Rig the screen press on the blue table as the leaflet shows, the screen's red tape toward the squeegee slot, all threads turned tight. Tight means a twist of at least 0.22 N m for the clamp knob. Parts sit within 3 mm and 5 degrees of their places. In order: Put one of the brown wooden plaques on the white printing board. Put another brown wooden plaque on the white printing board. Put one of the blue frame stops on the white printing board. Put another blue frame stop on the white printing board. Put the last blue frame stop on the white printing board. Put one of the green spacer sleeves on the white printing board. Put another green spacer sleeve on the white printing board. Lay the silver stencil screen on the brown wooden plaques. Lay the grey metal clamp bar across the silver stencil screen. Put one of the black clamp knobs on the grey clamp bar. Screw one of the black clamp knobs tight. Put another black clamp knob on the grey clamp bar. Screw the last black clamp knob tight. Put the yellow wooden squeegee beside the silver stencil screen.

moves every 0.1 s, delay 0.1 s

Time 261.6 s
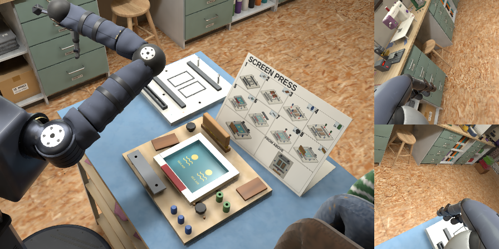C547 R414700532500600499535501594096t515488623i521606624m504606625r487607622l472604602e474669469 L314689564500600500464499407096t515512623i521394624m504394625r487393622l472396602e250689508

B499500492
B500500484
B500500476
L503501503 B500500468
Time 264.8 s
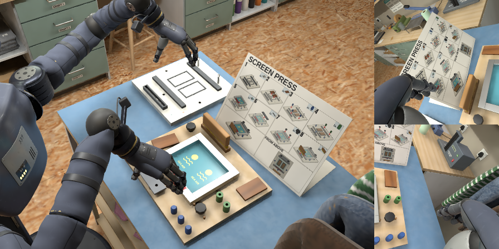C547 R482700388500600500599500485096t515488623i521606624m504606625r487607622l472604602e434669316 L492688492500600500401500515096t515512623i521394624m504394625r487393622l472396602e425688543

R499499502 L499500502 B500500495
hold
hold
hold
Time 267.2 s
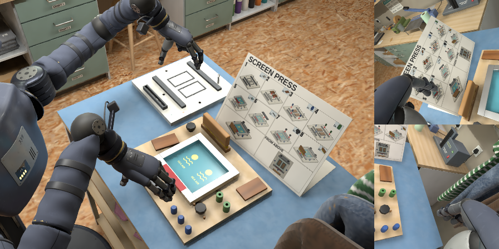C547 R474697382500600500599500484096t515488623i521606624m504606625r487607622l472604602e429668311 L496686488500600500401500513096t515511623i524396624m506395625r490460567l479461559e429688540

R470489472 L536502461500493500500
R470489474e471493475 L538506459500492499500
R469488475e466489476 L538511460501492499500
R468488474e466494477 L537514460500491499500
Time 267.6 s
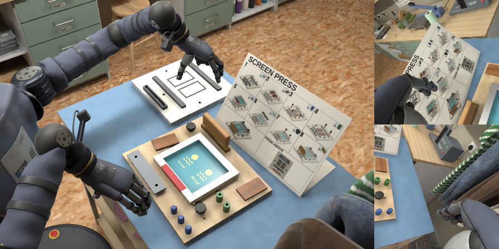C547 R461692370500600500599500484096t515488623i521606624m504606625r487607622l472604602e418667300 L512688471500600500400500502096t515511623i524396624m506395625r490460566l479461559e445685527

R468488473 L536518461500491499500
R469488473 L535523462500491499500
R470488474 L534528464500490499500
R472489476 L533531466500490499500e519504463
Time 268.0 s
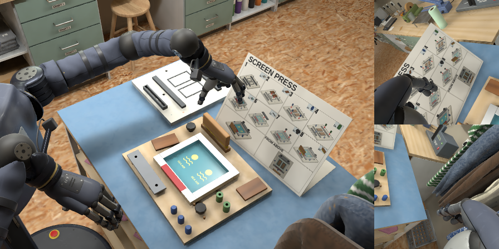C547 R447687359501600500599500484096t515488623i521606624m504606625r487607622l472604602e403666290 L527696454500600500401500488096t515511623i524396624m506395625r490460566l479461559e457685510

R482493485 L530535468500490499500
L528539470500490499500
L527544473500490499500
L525547477500491499500
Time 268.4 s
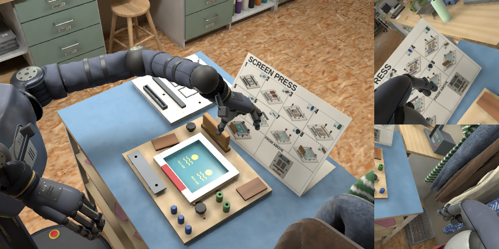C547 R440684354500600500599500484096t515488623i521606624m504606625r487607622l472604602e395668286 L539712440500600500404500474096t515511623i524396624m506395625r490460566l479461559e464688494

L521549480500491499500
L517550482500491499500e505517471
L514552484500492499500
L512553487500492499500
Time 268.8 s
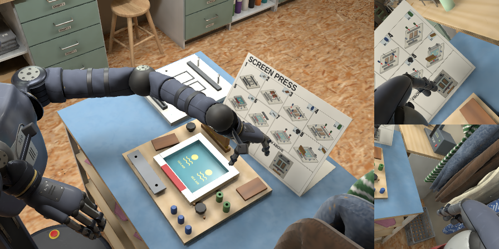C547 R440684354500600500599500484096t515488623i521606624m504606625r487607622l472604602e395668286 L548733431500600501408501461096t515511623i524396624m506395625r490460566l479461559e468696479

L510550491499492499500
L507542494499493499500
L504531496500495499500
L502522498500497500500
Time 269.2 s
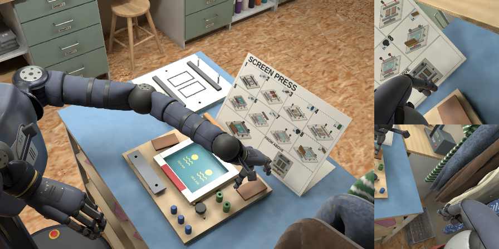C547 R441685354500600500599500484096t515488623i521606624m504606625r487607622l472604602e395668286 L552753427501600500413501451096t515511623i524396624m506395625r490460566l479461559e467705468

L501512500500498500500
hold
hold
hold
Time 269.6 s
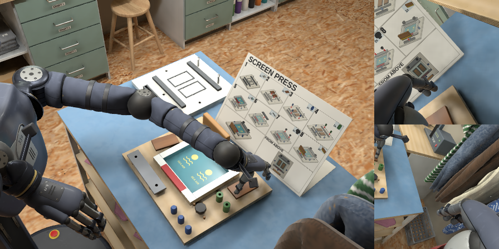C547 R440685354500600500599500484096t515488623i521606624m504606625r487607622l472604602e395668286 L552757426501600500414501449096t515511623i524396624m506395625r490460566l479461559e467707465

hold
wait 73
L496494500
L492490500
L486493502
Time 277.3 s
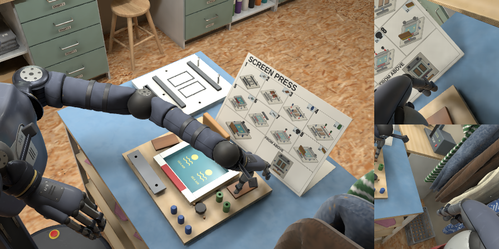C547 R440685354500600500599500484096t515488623i521606624m504606625r487607622l472604602e395668286 L551756426501600500414501449096t515511623i524396624m506395625r490460566l479461559e467707466

L482499503
L486506502e499503515
L494509501
L499507500
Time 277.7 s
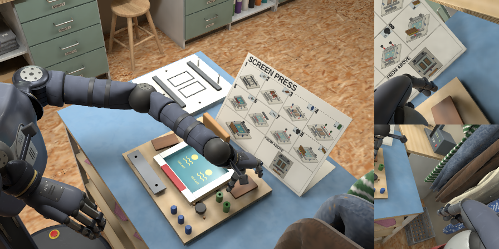C547 R440685354500600500599500484096t515488623i521606624m504606625r487607622l472604602e395668286 L545756427501600500414501449096t515511623i524396624m506395625r490460566l479461559e467708474

L500503499
hold
hold
hold
hold
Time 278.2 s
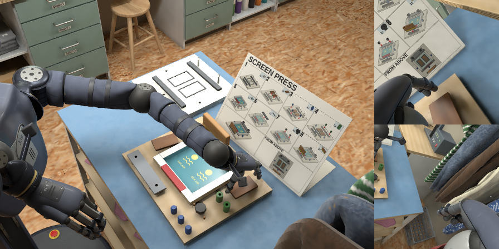C547 R440685354500600500599500484096t515488623i521606624m504606625r487607622l472604602e395668286 L545757427501600500414501449096t515511623i524396624m506395625r490460566l479461559e467709473

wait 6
L500504500
L499509501500499500500
L499513501
L500512500
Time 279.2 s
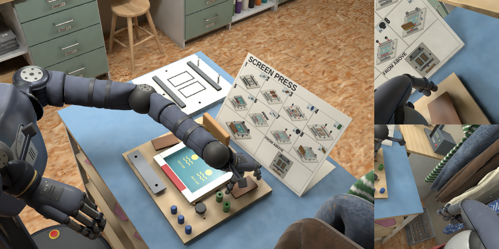C547 R440685354500600500599500484096t515488623i521606624m504606625r487607622l472604602e395668286 L545760427501600500414501448096t515511623i524396624m506395625r490460566l479461559e466710473

L500508500
hold
hold
Lm500501500
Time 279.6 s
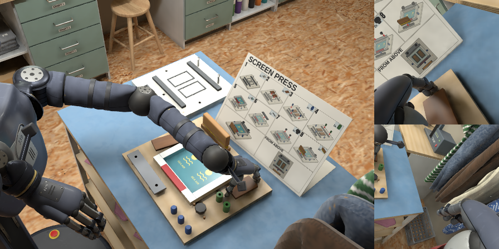C547 R440685354500600500599500484096t515488623i521606624m504606625r487607622l472604602e395668286 L545762427501600500414501448096t515511623i524396624m506394625r490460566l479461559e466711473

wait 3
L500501500500500500500m500501501
hold
Lm500501501
L500503500
hold
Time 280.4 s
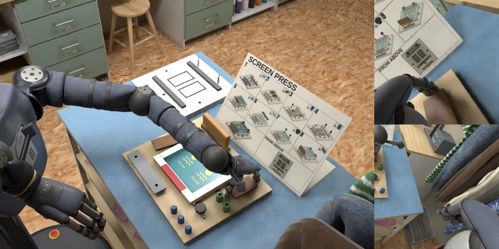C547 R440685354500600500599500484096t515488623i521606624m504606625r487607622l472604602e395668286 L545762427502600501414502449096t515511623i524396624m506395625r490460566l479461559e466711473

L500504500m500501500
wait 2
L500504501
hold
Lt500499500m500502501
hold
Lt500496502i500502501m500504501
L500503500t500489502i500508501m500511500
L500501500m500513501
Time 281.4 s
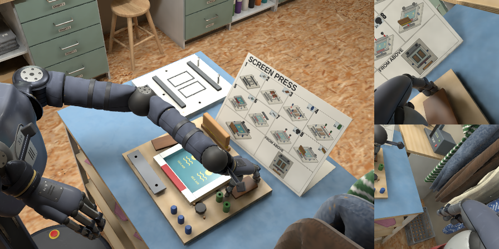C547 R440684354500600500599500484096t515488623i521606624m504606625r487607622l472604602e395668286 L545762427502600501414502449096t515511623i524396625m506395625r490460566l479461559e466711473

Lt500492501m500512500
Lt500499500i500499500
L500501500t500495501i500502500m500502500
L500501500t500488502i500505501m500505501r500500498l500499498
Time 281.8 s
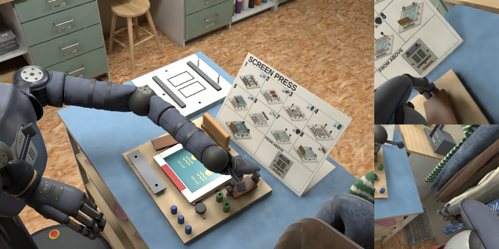C547 R440685354500600500599500484096t515488623i521606624m504606625r487607622l472604602e395668286 L545762427502600501414502448088t515506624i524402625m507403625r490460566l479461559e466711473

Lt500482502i499508501m500507500r500500497l501500497
Lr500500497l501499497
Li499508501m500509500r500500497l501499497
L500500500r500500497
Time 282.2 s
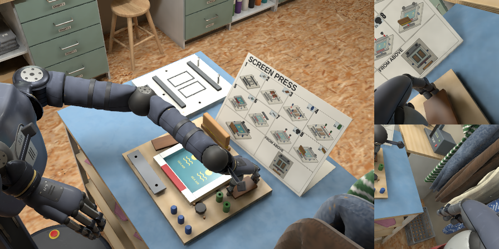C547 R440684354500600500599500484096t515488623i521606624m504606625r487607622l472604602e395668286 L545762427501600501414502448086t515504624i523403625m507403625r490460564l479461557e466711473

L500498500r500500497l500500498
L500495500i500507501r500500497l500500498
L501487503
L501479506r500499497l500499498
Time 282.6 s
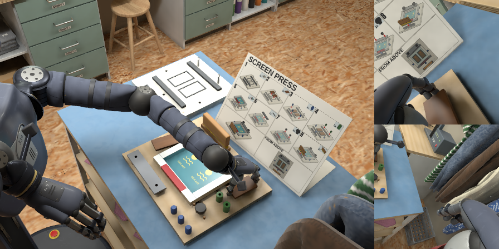C547 R441685354500600500599500484096t515488623i521606624m504606625r487607622l472604602e395668286 L545761427501600501414501448085t515504624i524404625m507403625r490460560l479460554e466710474

L501470513
L501462522e502481519
L500459531500499500500m499508500r500499499l500499499e499477528
L497459537e497479532
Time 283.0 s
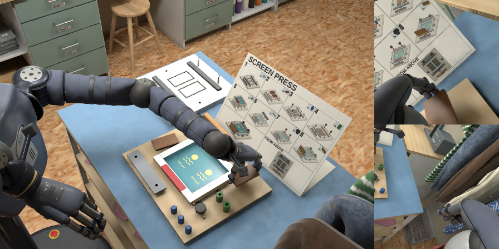C547 R440685354500600500599500484096t515488623i521606624m504606625r487607622l472604602e395668286 L546749433501600501414501448085t515504624i524404625m507403625r490459558l479459552e467705479

L494462542e494486535
L492465545r499499499l500500499e492488536
L489471548e488488540
L487475549500499501500
